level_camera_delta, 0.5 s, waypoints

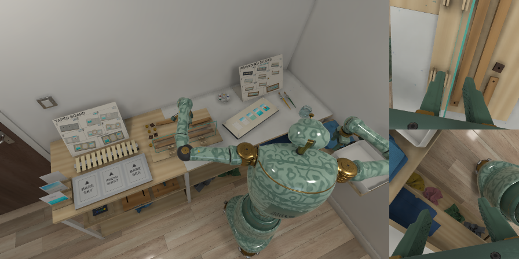R 866 1167 707, 0 100 0, -24 0 -97, 64. L -68 1140 839, 0 100 0, -33 0 94, 26. Base. Camera 1382, -1 82 58, 100 1 0

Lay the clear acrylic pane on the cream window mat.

R500500500500500500500 L494506497499501501500 B500500500
